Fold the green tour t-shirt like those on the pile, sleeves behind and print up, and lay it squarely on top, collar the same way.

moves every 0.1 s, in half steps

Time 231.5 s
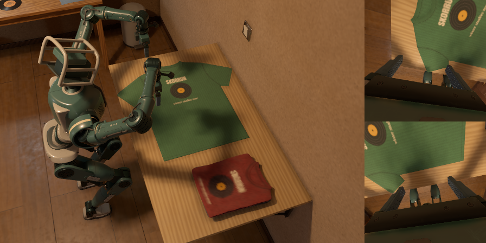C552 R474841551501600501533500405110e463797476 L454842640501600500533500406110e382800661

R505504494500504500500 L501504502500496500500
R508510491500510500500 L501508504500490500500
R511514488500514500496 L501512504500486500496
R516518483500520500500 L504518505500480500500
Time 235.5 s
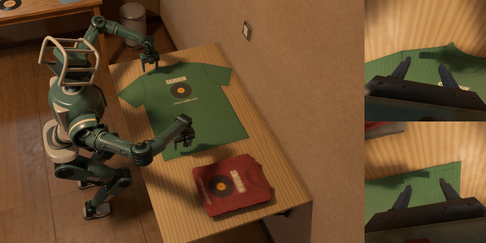C552 R511895510500600500406500466071e465821452 L461895653500600500594500534070e389822669

R501544498 L502544501
R500534500 L500536500
R500526500 L500526500
R500522500 L500520500
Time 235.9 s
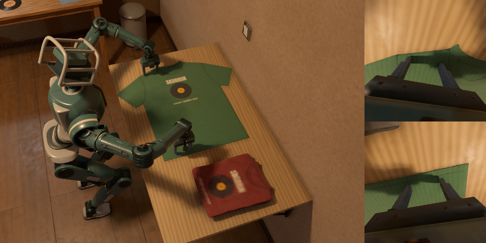C552 R511902509500600500406500466071e466825452 L461902653500600500594500534070e391825669

R500512500 L500512500
R500506500
hold
L500502500500500500497
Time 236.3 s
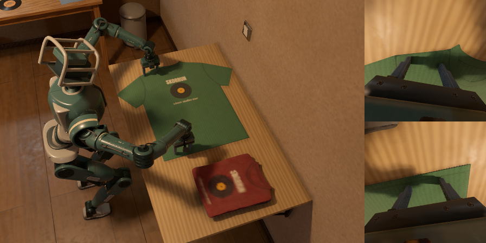C552 R511903509500600500406500466071e466826452 L461903653500600500594500534071e391826669

L500502500500500500509
hold
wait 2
R500502500 L500504500
R500506500
